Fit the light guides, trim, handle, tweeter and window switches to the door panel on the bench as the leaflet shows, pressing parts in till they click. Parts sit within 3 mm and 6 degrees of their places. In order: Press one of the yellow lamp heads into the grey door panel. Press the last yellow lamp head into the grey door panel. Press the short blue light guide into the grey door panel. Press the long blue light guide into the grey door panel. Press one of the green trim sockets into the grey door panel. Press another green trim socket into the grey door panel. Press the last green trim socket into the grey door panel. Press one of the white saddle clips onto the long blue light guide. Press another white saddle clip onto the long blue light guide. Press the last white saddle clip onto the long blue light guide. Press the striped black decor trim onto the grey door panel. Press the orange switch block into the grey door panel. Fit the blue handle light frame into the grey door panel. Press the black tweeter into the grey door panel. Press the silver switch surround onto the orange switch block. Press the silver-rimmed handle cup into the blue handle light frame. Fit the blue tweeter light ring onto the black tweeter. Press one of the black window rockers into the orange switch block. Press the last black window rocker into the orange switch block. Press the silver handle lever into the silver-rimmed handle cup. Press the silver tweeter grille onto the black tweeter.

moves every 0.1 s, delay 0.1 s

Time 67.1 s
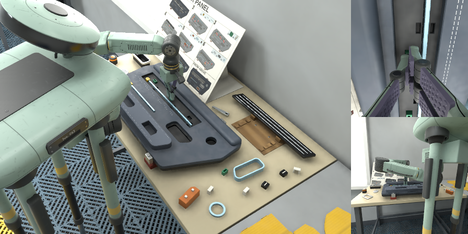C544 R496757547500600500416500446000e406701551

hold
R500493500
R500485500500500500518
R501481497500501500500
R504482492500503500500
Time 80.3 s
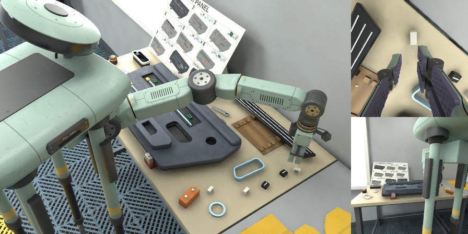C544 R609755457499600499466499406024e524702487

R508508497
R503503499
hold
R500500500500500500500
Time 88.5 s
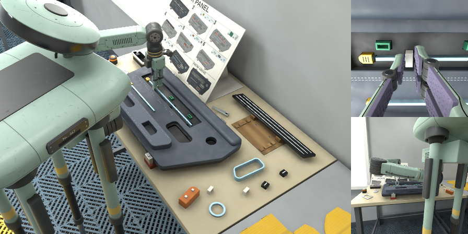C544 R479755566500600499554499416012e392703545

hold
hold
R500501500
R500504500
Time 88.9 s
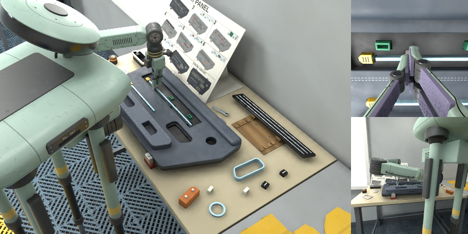C544 R479755566500600499554499416000e392703545

R500507500
R500509500
R500510500
R500510500
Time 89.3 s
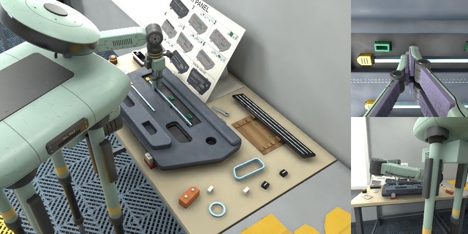C544 R479757566500600499554499416000e392703545

hold
R500505500
R500501500
R500500500500500500500
hold
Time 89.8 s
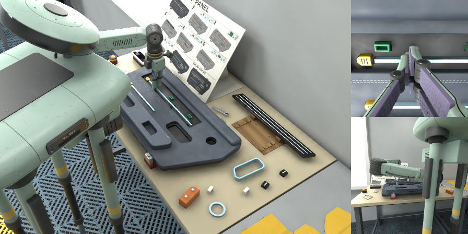C544 R479757566500600499554499416000e392703545

hold
R500492500
R501485498500500500518
R503481492500499500500
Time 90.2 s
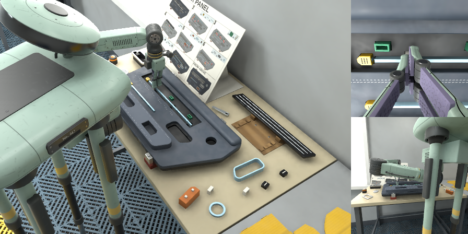C544 R479756566500600500554500416000e391703545

R507484483
R512490471500498500500
R516497461500497500500
R519500452500496500500e515493506
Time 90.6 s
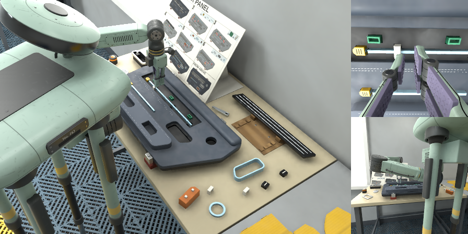C544 R482749559500600500555500417019e393698544

R521500446499496500500
R522500444499496500500
R522500444500495500500
R523500443499495500500
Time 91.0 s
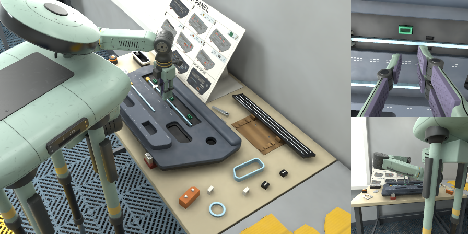C544 R491749537500600500560500420024e401694547

R523500444499496500500e541487509
R522500444499496500500e548500513
R522500444499496500500e554502512
R523500444499496499500e561505509
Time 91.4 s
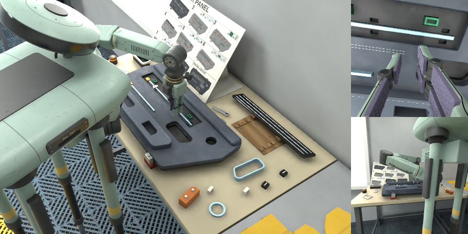C544 R500749513500600500565501424024e419688551

R523500444499496499500e563498502
R523500443499495500500e569501498
R522500445499495500500e568500491
R523500443499496500500e573506486
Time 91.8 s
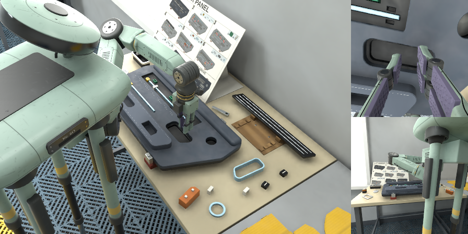C544 R510749489500600500570500429024e446688553

R523500443500496499500e570503479
R523500444500496499500e567502472
R522500445499495500500e562506469
R522503445499495500500e557504464
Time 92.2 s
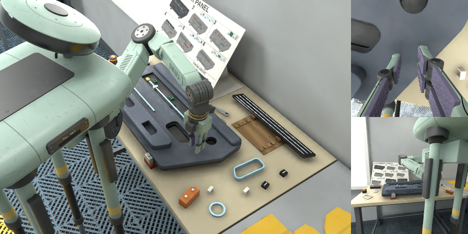C544 R520749465500600501574501433024e477689544

R522508446499496499500e550499460
R519516452500497499500e541499462
R516522460499497499500
R512521473499498499500
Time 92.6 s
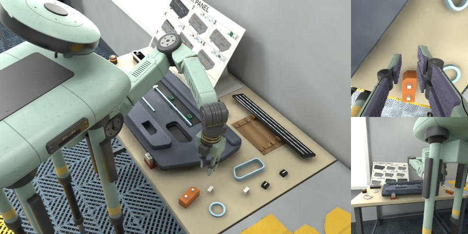C544 R529753443499600501578501438024e499689528

R508514485
R504507493499499499500
hold
hold
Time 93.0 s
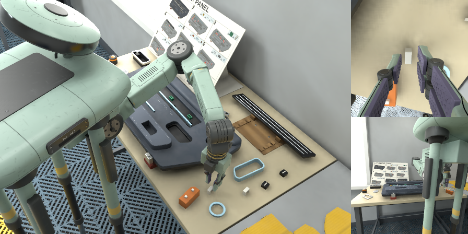C544 R532759434500600500580500439024e506691521

hold
R500500500
R499502500500501500500
R497507500
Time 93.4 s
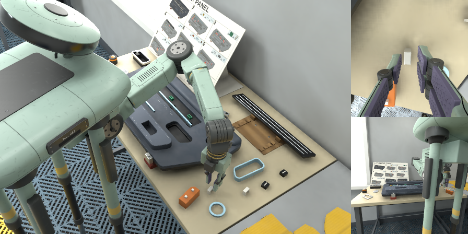C544 R532759434500600500580500440024e506691521

R497510499501501500500
R498512499
R499511500
R499508501
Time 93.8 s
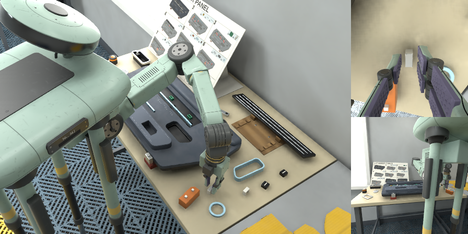C544 R531764434500600501579500439024e507692520

R500504500500500500476
hold
hold
hold
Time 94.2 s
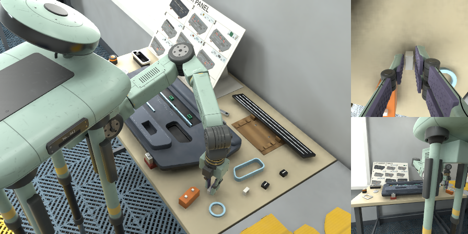C544 R531765434500600501579500439013e507693520

hold
hold
hold
hold
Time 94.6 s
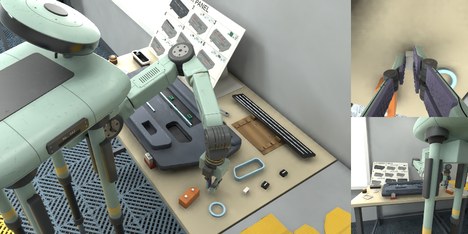C544 R531765434500600501579500439011e507693520

R500496500
R500488501
R498477505500501500500
R496466512
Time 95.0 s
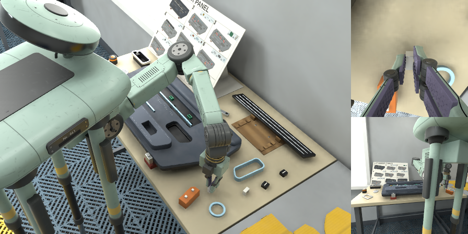C544 R531762435500600501579500438011e506692520

R492465523500502501500e479491521
R489473535500504501500
R486485546500505501500
R483494553500505501500
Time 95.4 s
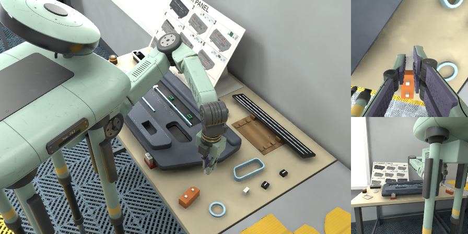C544 R528749446501600500576499435011e497688529

R481499558500505501500
R482501558501505500500e448518539
R482501559501506500500
R482501558501506501500
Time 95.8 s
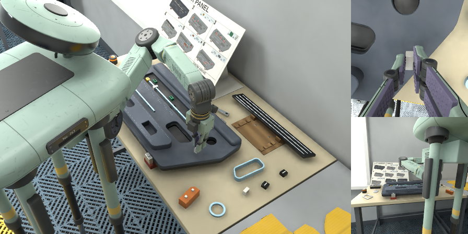C544 R520748470501600500571499430011e477693546

R481501558501505501500
R481501559501505501500e437513518
R481500559501506500500e435504510
R482500557501506500500e439504505
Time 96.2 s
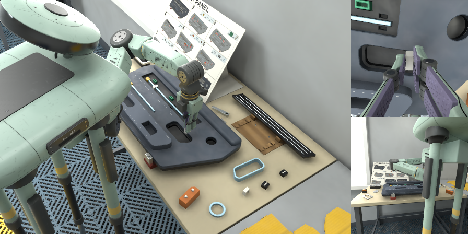C544 R512748495500600500565500424011e451701556

R482500557501505501500e441499500
R483501558500505501500e447500496
R483500556500505500500e452496492
R484500550501505500500e459494491
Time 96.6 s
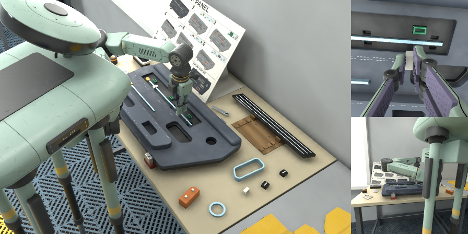C544 R504748519500600499559499419011e425702557

R487500541501504500500e471496492
R491500529501503500500e482503496
R495503518
R498509508
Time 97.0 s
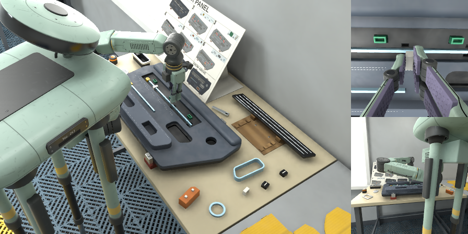C544 R499748534500600500554500416011e412701553

R500512501
R500512500
R500509500
hold
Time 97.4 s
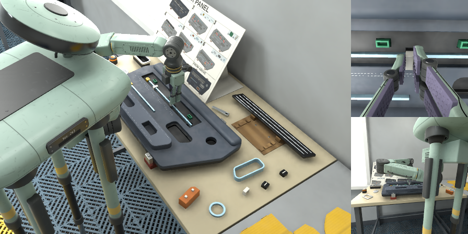C544 R498753536500600500554500416011e411703554

hold
hold
R501502499500501500500
R501505499
R500506499
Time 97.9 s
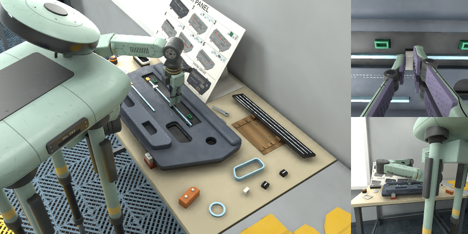C544 R498754535500600500554500416011e411704554

R500506500
R500506500
R500505500
R500505500
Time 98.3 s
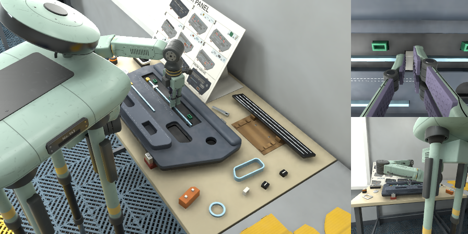C544 R499756535500600500554500416011e411705554

R500503500499500500510
R500500500499500500506
hold
hold
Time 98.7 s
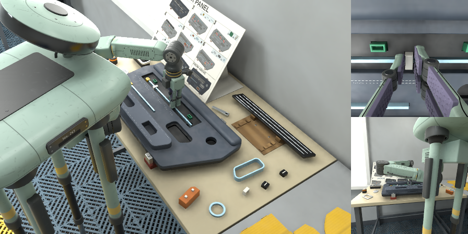C544 R498757535500600500554500416017e411706554

hold
R500497500
R500494500
R500495500
hold
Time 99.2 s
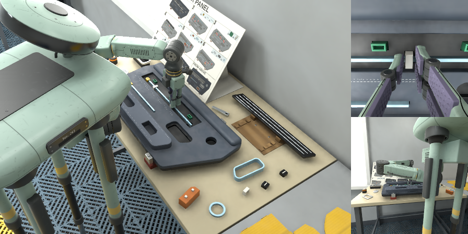C544 R499756535500600500554500416017e411705554

hold
R500500500500500500483
hold
hold
hold
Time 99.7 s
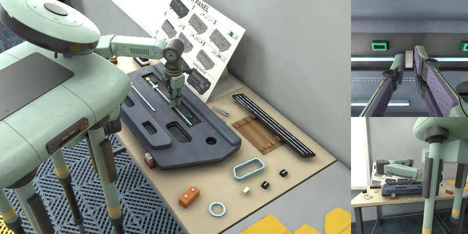C544 R499755535500600500554500416012e411705554

hold
hold
R500502500
R500506500
